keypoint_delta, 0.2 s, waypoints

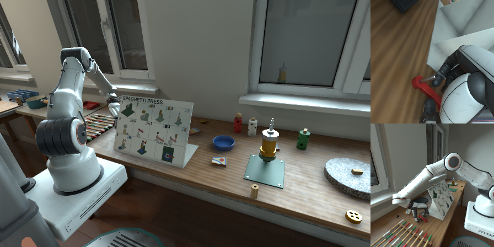R -421 596 1055, -13 95 -27, 80 -6 -60, 15, tips 24 40 154, 24 93 156, 9 62 106, -14 57 94, -30 55 85. Base. Camera 1397, -3 46 89, 100 7 0

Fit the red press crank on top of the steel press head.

R500500500504500497496501503t500505500i500496500m500500500r500500500l500500500 B500500500
